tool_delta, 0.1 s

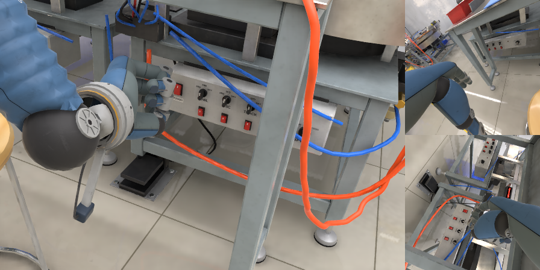R 6 366 632, 80 29 52, -54 -1 84, 0, tips 56 124 151, 50 176 193, 9 64 103, -18 60 95. L -682 286 551, 0 100 0, 38 0 -93, 154, tips 26 17 196, 37 -167 199, 7 -168 200, -22 -169 194. Camera 816, 6 55 83, 100 -10 0

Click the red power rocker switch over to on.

R496485486502498500500t500501500i501501500m500500500r500500499 L500500500500500500500
